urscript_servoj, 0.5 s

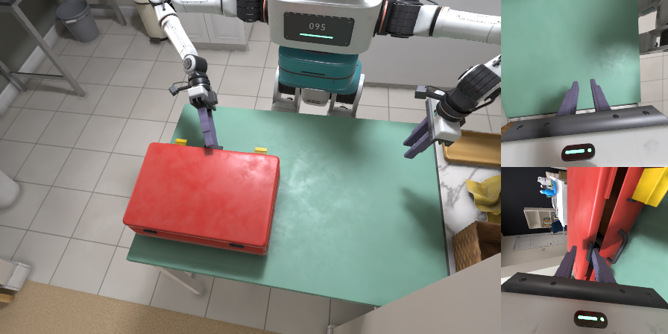R joints 108 88 -123 133 -147 21 -27, 505 -242 139, 80 43 -42, -44 -5 -90, 39. L joints 122 73 -108 109 112 -91 -47, 404 323 162, 2 -20 -98, -99 -12 0, 30. Torso joints 285. Base. Camera 979 109 932, -46 -23 -86, -29 95 -9
servoj([1.8903, 1.5376, -2.1427, 2.3204, -2.5704, 0.3703, -0.4764]) # right
rq_move(177) # right
servoj([2.1314, 1.2707, -1.8822, 1.8997, 1.9486, -1.5929, -0.8187]) # left
rq_move(196) # left
set_torso([0.285])
set_base([0.000, 0.000, 0.0000])

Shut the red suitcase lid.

servoj([1.8384, 1.5301, -2.1498, 2.3163, -2.7398, 0.3492, -0.3399]) # right
rq_move(178) # right
set_base([0.000, 0.000, -0.0001])
